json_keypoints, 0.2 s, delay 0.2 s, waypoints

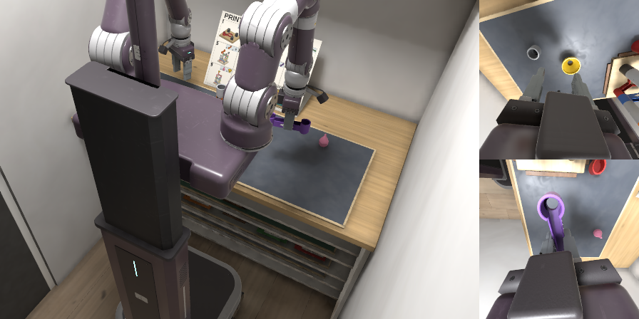R 354 -209 205, 0 -1 -100, 98 22 0, 20. L 474 261 154, -1 0 -100, -39 -92 1, 56. Base. Camera -679 -491 1111, 64 27 -72, 45 -89 6
{"right": {"points": [354.3, -207.2, 324.9, 334.6, -212.9, 205.0, 373.8, -204.2, 204.9]}, "left": {"points": [475.8, 261.4, 274.2, 459.5, 226.1, 154.5, 488.8, 295.9, 153.9]}, "base": [0.0, 0.0, 0.000]}

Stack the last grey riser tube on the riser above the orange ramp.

{"right": {"points": [345.4, -145.5, 364.9, 334.0, -156.4, 245.0, 356.3, -135.6, 244.9]}, "left": {"points": [500.8, 319.0, 204.2, 486.3, 284.2, 84.1, 515.5, 354.1, 84.2]}, "base": [0.2, 0.0, 0.001]}
